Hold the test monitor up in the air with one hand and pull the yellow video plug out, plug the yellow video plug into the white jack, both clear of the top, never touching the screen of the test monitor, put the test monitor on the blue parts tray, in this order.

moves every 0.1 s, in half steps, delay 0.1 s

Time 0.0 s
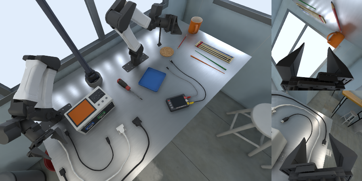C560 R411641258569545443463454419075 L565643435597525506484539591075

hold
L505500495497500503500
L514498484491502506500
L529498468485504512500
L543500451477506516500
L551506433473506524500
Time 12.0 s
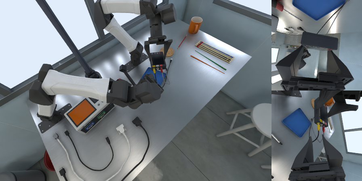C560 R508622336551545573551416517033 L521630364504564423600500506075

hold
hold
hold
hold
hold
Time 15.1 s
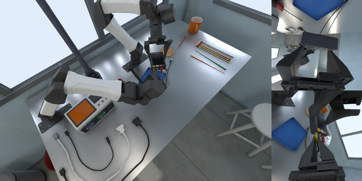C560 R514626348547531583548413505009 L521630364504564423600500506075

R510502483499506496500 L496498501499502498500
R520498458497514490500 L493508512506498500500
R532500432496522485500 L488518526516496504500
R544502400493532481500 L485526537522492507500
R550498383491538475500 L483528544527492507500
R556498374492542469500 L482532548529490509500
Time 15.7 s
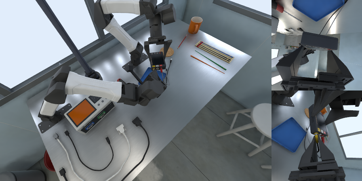C560 R515627347549527583544410504009 L521631365504565424600500506075

R559508369493542465500 L485532552
R562516368493544465500 L485534554531490508500
R564514365494546462500 L485534554
R565510363496546462500 L486536555533488508500
R567508362498548468500 L484536558534488510500
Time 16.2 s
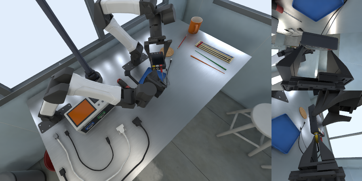C560 R515628346554513583521402502009 L520631365504565424600500505075

R567504362498548476500
R567490362496548493500 L483538560
R567478362494550510500
R567480360493550522500
R568484358493552529500
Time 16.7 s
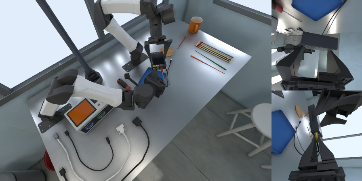C560 R515627347555507583510401502009 L520631365504565424600501506075

R571494359491552529500
R570504357488552532500
R568512358486550535500
R568522358485550537500
R566526358482548536500
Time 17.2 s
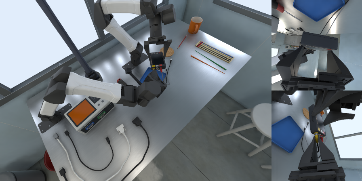C560 R515627346550525583538408504009 L520631365503565424600502506075

R565530361482546536500
R563534361481544536500
R559534362480542534500
R555522363482542519500
R551510363484542502500 L492536558
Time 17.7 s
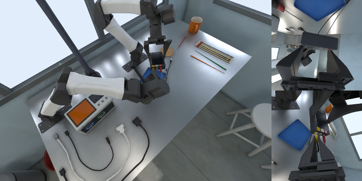C560 R515627346541540582563423506009 L519631365502564424600503505075

R552508366485542483500
R554508368486540471500 L492536556536490503500
R554504368487540466500 L491534554
R554502368486542469500 L491534554534490503500
R553502370486542479500
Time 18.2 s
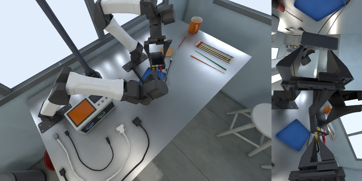C560 R515627346545534583556417505009 L520631365503565424600502506075

hold
hold
R557500371488542485500 L490532554
R560500373489544474500 L488532555536490503500
R558498375491544465500 L491530554
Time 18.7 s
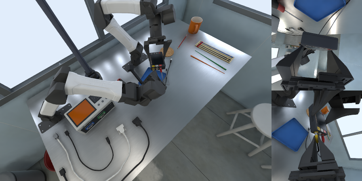C560 R515627346547530583549413504009 L519631365503565424600503506075

R549484394494536460500 L488520540526492504500
R523474455496518468500 L495508520
R507476504 L500500508
R503490512495502505500
R503502505495504522500
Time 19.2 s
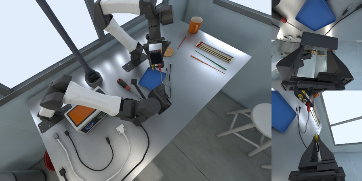C560 R523629329567521571530405500009 L519635372506576435599502511075

R504498501497502528500
R504492499498502523500
R504496501498500515500
R502508501
hold
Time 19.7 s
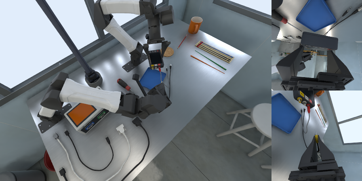C560 R522628330563535570547412501009 L519635372506576435599502511075

hold
R499508513501494502500 L507486488493504496500
R496504524502488501500 L510476477484506494500
R493500537505482503500 L514468465477506492500
R491498544507478502500 L515464461475508490500
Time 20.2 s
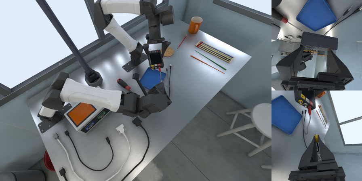C560 R522628332560535572548412502009 L519635371505575434599503510075

R489498546509476502500 L515464461475508490500
R488498540509478502500 L511466462475508492500
R490498534507484502500 L508472467480508493500
R493500527505490503500 L505478474484506494500
R494496518502496499500 L504482482
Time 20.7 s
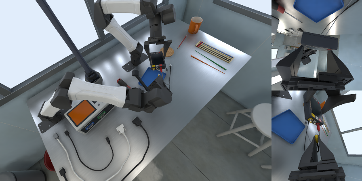C560 R520627340548531582549413505009 L521631365504565424600501506075

R497492511499500498500 L503484487491504496500
R500496506 L501484487
R502500506 L501482487491504496500
hold
hold
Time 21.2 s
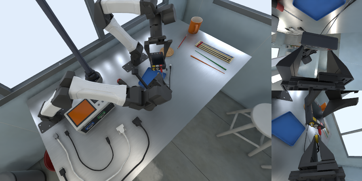C560 R520627342547531582548413505009 L521630364504563423600500505075

hold
R498496509502498499500 L501484487
R495494512502496499500 L500484485493506496500
R493492514502494499500 L500482485
R491492515504492499500 L500482485
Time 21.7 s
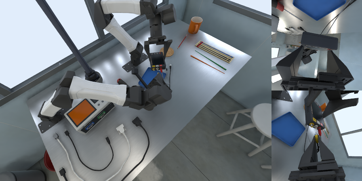C560 R519626343547531583548413505009 L521630364503563423600501505075

R492492517 L502482485490506494500
R493492514
R495494514 L503482487
R495496512502496499500
hold
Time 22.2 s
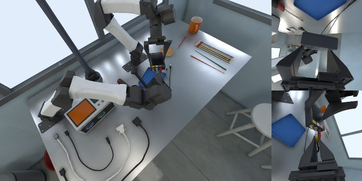C560 R518626344545530584549413505009 L520630363502563423600500503075

hold
R495494514
R494494516502494499500 L502484485
R492494519
R493494520502494499500
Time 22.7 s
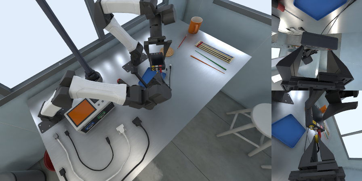C560 R518626344545530584549413505009 L520630363502563423600500503075

R493494522501494498500
R492494525
R493494527502492499500
R491496529
hold
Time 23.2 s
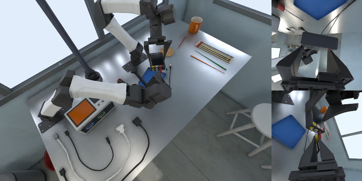C560 R518626345544530585549413505009 L520630363502563423600500503075

R491494527
hold
hold
R490494525501496496500 L502482485488506495500
R488492526500500494500 L504480482486506493500
R479490539500498494500 L504472474481510492500
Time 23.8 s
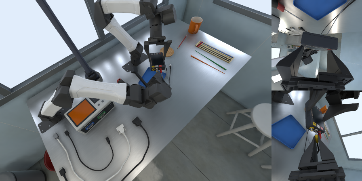C560 R518626345545530584548412505009 L520630363503563422600500503075

R471488555502492491500 L501464465475512492500
R454486578506480484500 L500450454466516490500
R435482606511466479500 L499436440457522486500
R414480628514454476500 L496422431448530485500
R398482645516446473500 L492410423442534482500
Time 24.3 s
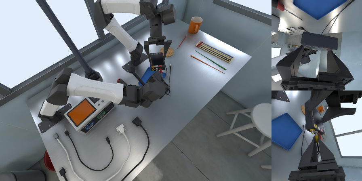C560 R517626348550523583537407504009 L521629363503562421600499503075

R393494650514442474500 L489406420440536485500
R391506651512440476500 L485404419439536487500
R391508653512438474500 L485402419439536487500
R390510655511438472500 L484400417436536486500
R388512656509436473500 L482398418
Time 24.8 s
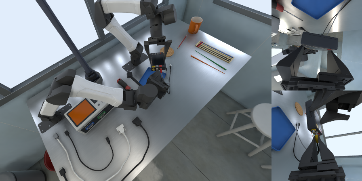C560 R517626349554509584512401503009 L522629362504561421600496502075

R385512659507436478500 L480398416437538488500
R387496658
R388480658501436504500 L478400415
R390478657498438517500
R391476659499438527500 L478402415435538490500
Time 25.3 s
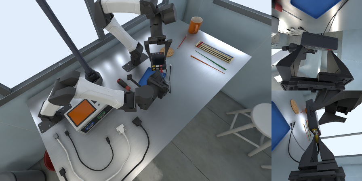C560 R517626349554503584502400502009 L523629362505561421600495502075

R391474659500438531500
R391476659502438532500
R391486659503440536500
R391494661504440538500
R391494661505442542500
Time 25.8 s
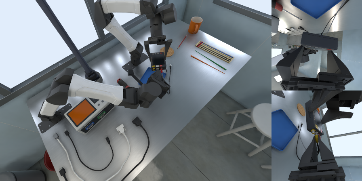C560 R517626349551518584527404504009 L522629362504561421600496502075

R393492660508442539500
R393494660511442532500
R393492660514442521500
R387486660518440504500 L483400413
R383480659522438490500
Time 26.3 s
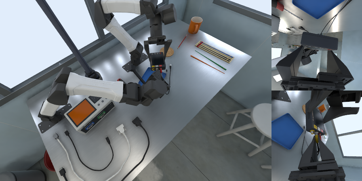C560 R517625349548528583542410506009 L522629362504561421600497502075

R379480660522438480500 L481398414
R376484659519436476500
R378498658516436475500 L481398412434540486500
R380510658514434476500
R380512658512434476500
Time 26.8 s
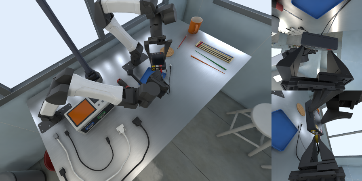C560 R517626349553514583522402503009 L522629362504561421600496502075

R381512660510432475500 L481396412
R381514660508432475500 L481396412434540486500
R379512660507432478500
R381496662504434491500
R384480663501434504500
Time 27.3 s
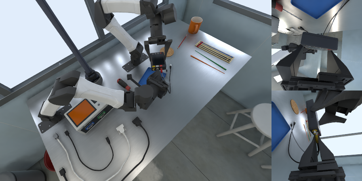C560 R517626349554501584500400502009 L522629362504561421600496502075

R386476662499436519500
R386474662499436527500
R386474664500436531500 L478398411
R386474664502438532500
R388484664503438536500
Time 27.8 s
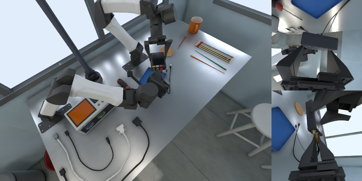C560 R517626349553513584518402504009 L522629362504561421600496503075

R391492665506438538500
R391492665506440540500 L481398414
R397490658509444535500 L484400417436538486500
R414484630511454520500 L488418433447532489500
R435480600511464503500 L493436450461524492500
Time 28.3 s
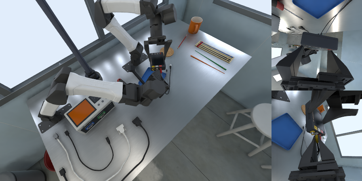C560 R517625349549527583540409505009 L522629362503561421600498502075

R457482571509474496500 L496452462471516493500
R476486542508484492500 L497470472478510495500
R491488513506494490500 L497484482486506495500
R501490489503500489500 L496494493493502498500
R504490482502502491500 L497498495496500499500
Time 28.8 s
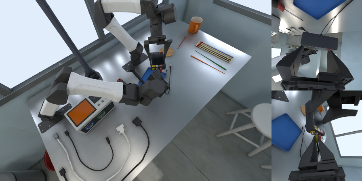C560 R518626348551524582537407504009 L521629363502563422600499502075

R504488482500504494500 L497498495496500499500
R500486492501502496500 L500494492
R494486502503498495500 L501490489491502498500
R496484501 L503488487
L503488487491504496500
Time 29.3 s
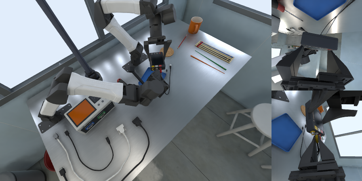C560 R518626348552523582536407504009 L520630364502563423600500503075

R496482501
hold
R496484499501500496517
R496486501
R496488499501498498500
R496488493
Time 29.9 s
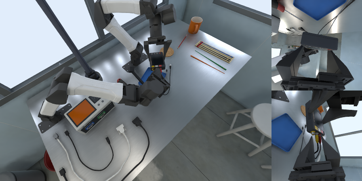C560 R517626348552523582536407504026 L520630363502563423600499503075

R496488491499500498500
R491488482 L510486489493500496500
R483486474498502499510 L519484493493496496500
R476484457498504499500 L539482492495490495500
R472480441496506499514 L562478492497482495500
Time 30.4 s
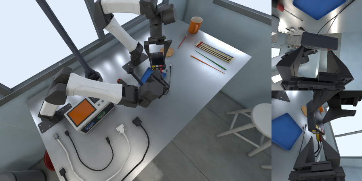C560 R516626345552524582536407504034 L521630364503563423600500504075

R473478422491514496500 L589468491498474492500
R476478407486522495513 L605464491498468492500
R474480393480528495500 L610464487498464492500
R468486386479530497513 L604466487498464492500
R460490387477530498500 L600466488500462492500
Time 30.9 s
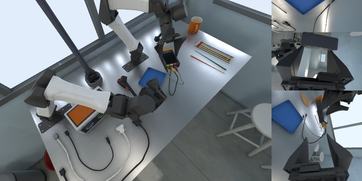C560 R511623326564529571534406508061 L538628364519567428597501526075

R455494392477528500500 L596466487500462494500
R454496405478526502500 L589466485498462494500
R456498421482522501500 L581470485498462492500
R465498445486516502500 L571474486500462492500
R475498469492510502500 L560480486500462494500
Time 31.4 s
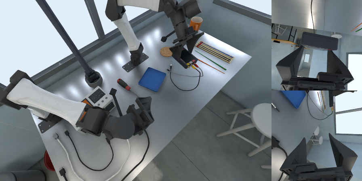C560 R502622301577540549537408516074 L557626363538571441583501556075

R485498483 L544492488501460496500
R490498494498502501500 L528502488501460498500
L503510489499462498500
L477520490499466498500
L445534494500472500500
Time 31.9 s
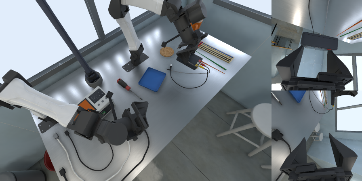C560 R500622297579542545538409517074 L562630363551577461560501580075

L424538495500478500500
L415540491498484501500
L414538487498490501500
L408542489501496502500
L408544495501500502500
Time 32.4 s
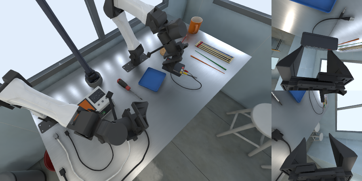C560 R500622297579542545538409517074 L542643362551582473546501589075

L412544496501502502500
L418538497498504501500
L436530494498504499500
L458518497
L482508496
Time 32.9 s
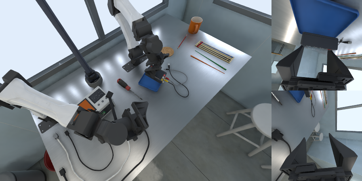C560 R500622297579542545538409517074 L520654362546585473549501587075

L497498497497498497500
hold
hold
hold
hold
